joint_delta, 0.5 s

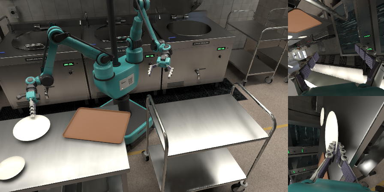R joints 112 52 155 64 81 4, 32 -782 781, 77 -47 -44, -37 23 -90, 3. L joints -14 19 139 71 53 99, 554 -149 994, 40 -88 -26, 91 41 4, 116. Torso joints 27. Camera 1221 -1054 1699, -52 60 -61, 75 66 0

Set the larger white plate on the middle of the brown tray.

R502438453509500496497
